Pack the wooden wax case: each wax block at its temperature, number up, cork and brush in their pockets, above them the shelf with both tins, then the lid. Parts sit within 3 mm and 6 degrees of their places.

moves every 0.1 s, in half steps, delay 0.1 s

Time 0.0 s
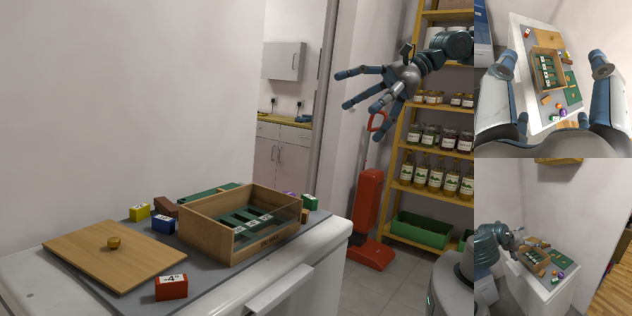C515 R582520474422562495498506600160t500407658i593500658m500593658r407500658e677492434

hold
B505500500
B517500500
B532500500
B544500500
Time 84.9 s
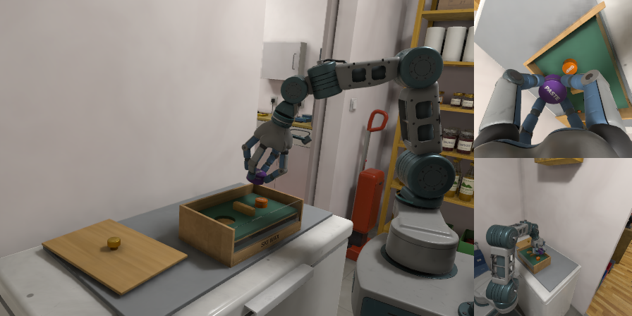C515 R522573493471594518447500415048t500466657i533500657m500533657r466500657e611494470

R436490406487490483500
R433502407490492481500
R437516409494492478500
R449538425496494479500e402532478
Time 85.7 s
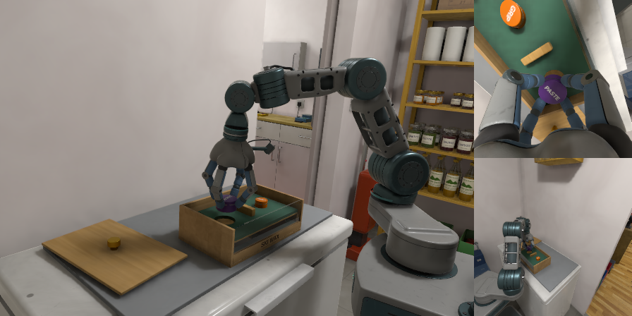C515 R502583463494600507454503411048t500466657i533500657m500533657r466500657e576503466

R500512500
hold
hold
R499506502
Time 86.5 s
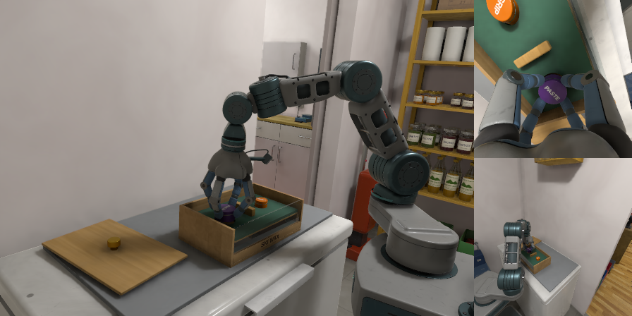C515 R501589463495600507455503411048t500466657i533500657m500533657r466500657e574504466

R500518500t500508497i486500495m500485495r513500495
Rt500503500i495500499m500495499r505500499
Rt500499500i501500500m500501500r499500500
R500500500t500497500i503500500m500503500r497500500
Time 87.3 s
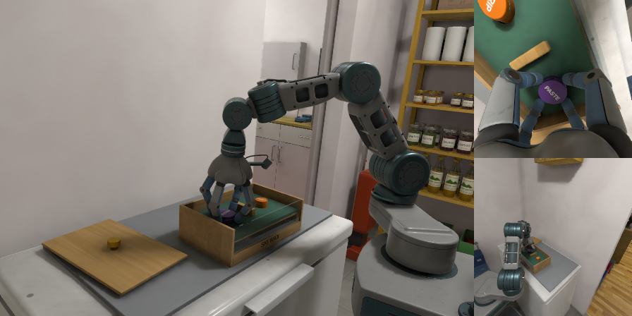C515 R501592463495600507455503411057t500462657i538500658m500538658r461500657e573505465

Rt500499500r499500500
Rt500499500
hold
Rt500499500
hold
R500496500500502500500
R502476501
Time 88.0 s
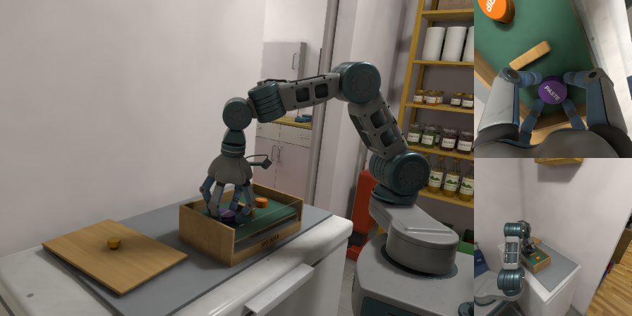C515 R501592463495600507455503411061t500460657i540500658m500540658r460500657e573505465

R501454503500502504500t500505500i494500500m500493500r505500500
R488438500500504516500t500511500i489500500m500489500r511500500
R471436495500506525500t500503500i498500499m500498499r501500500
R449456485498508531500t500504499i492500498m500493498r507500498
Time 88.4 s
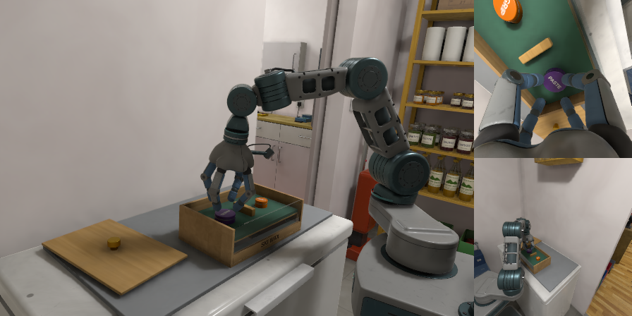C515 R499582463487599507452500412047t500467657i533500658m500533658r466500657e577502466

R432480475495512534500t500504500i496500500m500496500r504500500
R418500470493514533500t500504499i493500498m500493498r506500498e485518489
R410512467489516531500t500507497i489500496m500489496r511500496
R404518466488516521500t500501501i500500501m500499501r501500501
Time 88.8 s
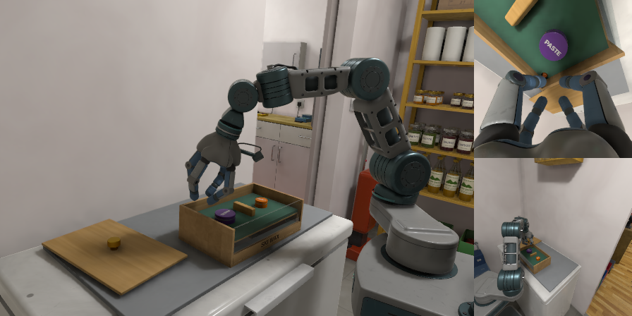C515 R484578458466594505446485417039t500470656i528500656m500528656r471500656e577503465

R401518464489518512500t500502500i498500500m500498500r502500500
R397520462490518501500t500505499i493500498m500493498r507500498
R397520462491518492500t500500501i500500501m500499500r500500501
R398522465495518485500t500498502i505500502m500505502r496500502
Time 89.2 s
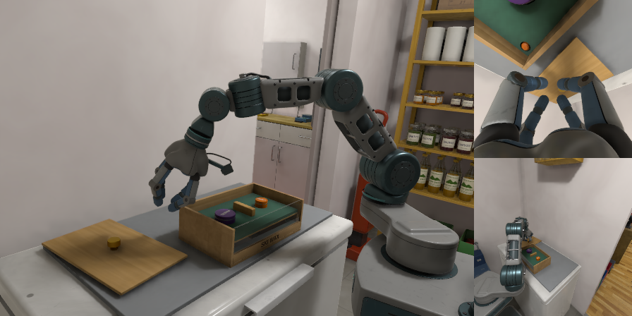C515 R463582450461592503437476426028t500475655i522500655m500522655r477500655e561510461

R400526466498518480500t500496502
R408532468499514481500
R420542475501510487500
R443548486501506494500
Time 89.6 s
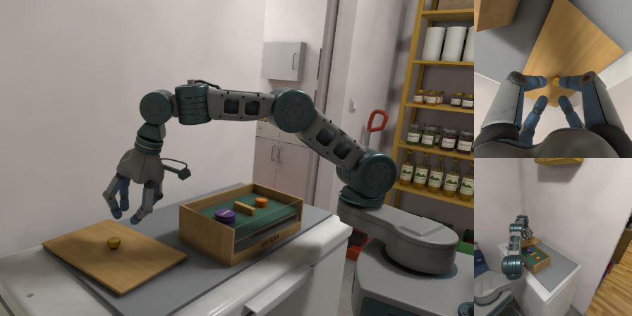C515 R443588443475597504426484434038t500471658i528500657m500528657r472500657e533522452

R465548494
R481532501
hold
hold
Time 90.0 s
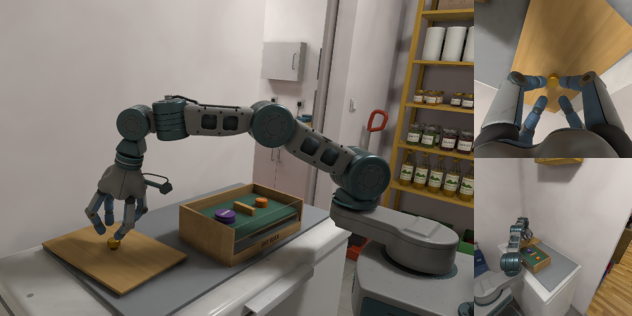C515 R436596442477597505425485436038t500471658i529500657m500529657r472500657e523530447

hold
R500516500
R500534500e500520504
R501540498
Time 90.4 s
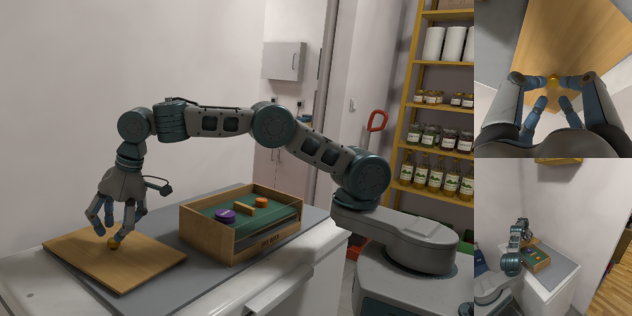C515 R436598442476597505425485436038t500471658i529500657m500529657r472500657e523530447

R500532500t500505500i496500500m500495500r504500500
R500522500
R502514501t500506500i495500500m500495500r504500500
Rt500506500i495500500m500495500r504500500
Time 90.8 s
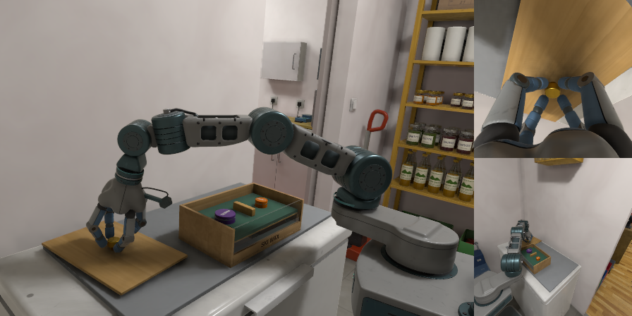C515 R436605442476597505425485436030t500475658i526500657m500525657r475500657e522534448

Rt500506500i495500500m500495500r504500500
Rt500500499i495500500m500500499r504500500
Rt500506497i493500497m500492496r507500497
Rt500515492i480500489m500478488r520500489
Rt500523488i469500480m500467481r531500481
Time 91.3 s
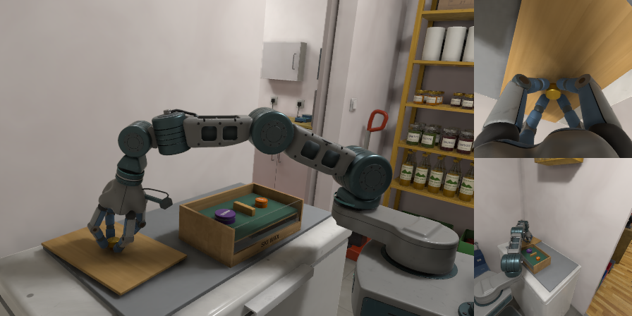C515 R436605442476597505425485436026t500478658i522500658m500524657r477500658e523534448

Rt500523487i467500478m500465478r533500479
hold
R498494499i468500479
R498478499
R497454498
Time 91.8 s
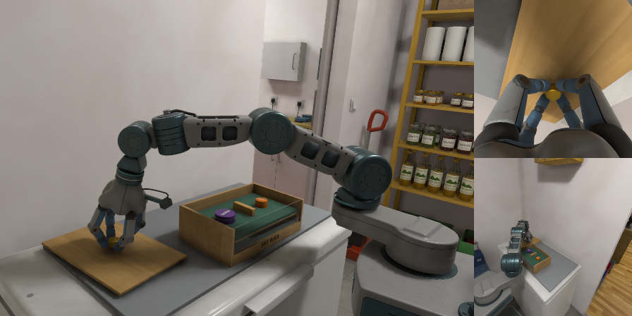C515 R436605442477597505425485436022t500480657i521500657m500522657r479500657e522534448

R498430496
R498414496
R508402502500498500500
R523398508500494500500
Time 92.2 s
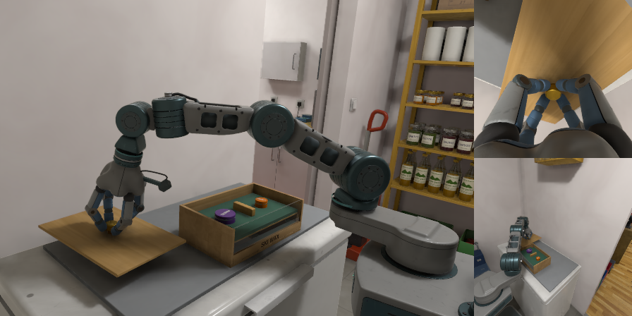C515 R435592442476597505425485436022t500480657i521500657m500522657r479500657e522529446

R548416521501482498500e541452521
R571442533503470495500e563460543
R578468540501464494500
R578486537501462494500
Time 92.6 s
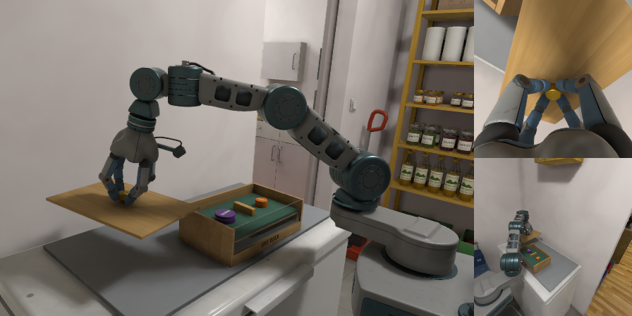C515 R444574445477597503433486427022t500480657i521500657m500522657r479500657e531519450

R573498533500460496500
R570500531500460496500
R567500531499460495500
R564500529499460495500
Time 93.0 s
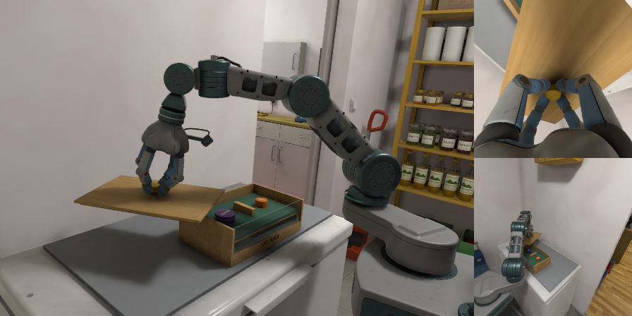C515 R460572453479598498456489411022t500480657i521500657m500522657r479500657e545514462

R560500527499460497500
R560500527498460499500
R562500528497460498500
R561500530497460498500
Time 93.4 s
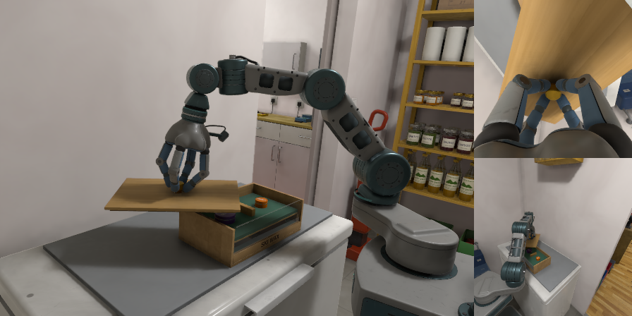C515 R473572459483598492483489402022t500480657i521500657m500522657r479500657e556510469

R561500530498460499500
R562500528498460499500
R564500529497462501500
R565500532497462501500
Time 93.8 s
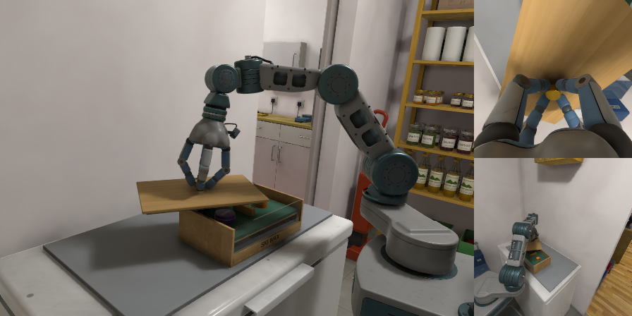C515 R486572465486598487512488401022t500480657i521500657m500522657r479500657e566507475

R572500534497460501500
R575500534497462501500
R579504536496466502500
R574510535496470502500
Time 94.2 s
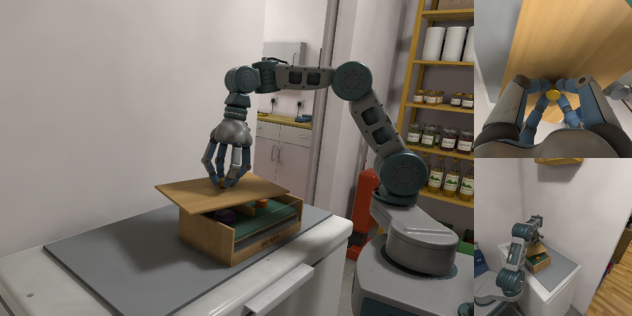C515 R501572471489598482539487409022t500480657i521500657m500522657r479500657e577504480

R558520528497478501500
R537528519498488499500e526510508
R518520508498494499500e513514505
Re505508503
